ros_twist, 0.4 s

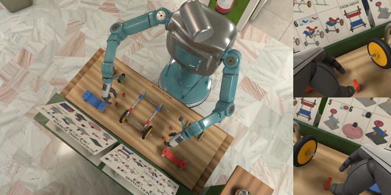R 648 -230 82, 0 44 -90, 100 0 0, 21, tips 16 22 124, 15 72 125, 6 43 75. L 648 195 83, 0 -44 -90, -100 0 0, 21, tips 15 -22 124, 16 -72 125, 6 -43 75. Base. Camera 989 269 1808, -26 -18 -95, -59 81 1

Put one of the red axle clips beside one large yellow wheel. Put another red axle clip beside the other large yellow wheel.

right_twist: {linear: {x: -0.001, y: 0.017, z: -0.036}, angular: {x: 0.00, y: 0.00, z: 0.00}}
right_gripper: {position: 0.021}
right_thumb: {thumb_x: 0.000, thumb_y: 0.000, thumb_z: 0.000}
right_index: {index_x: 0.000, index_y: 0.000, index_z: 0.000}
right_middle: {middle_x: 0.000, middle_y: 0.000, middle_z: 0.000}
left_twist: {linear: {x: 0.000, y: -0.018, z: -0.036}, angular: {x: 0.00, y: 0.00, z: 0.00}}
left_gripper: {position: 0.021}
left_thumb: {thumb_x: 0.000, thumb_y: 0.000, thumb_z: 0.000}
left_index: {index_x: 0.000, index_y: 0.000, index_z: 0.000}
left_middle: {middle_x: 0.000, middle_y: 0.000, middle_z: 0.000}
cmd_vel: {linear: {x: 0.000, y: 0.000}, angular: {z: 0.000}}
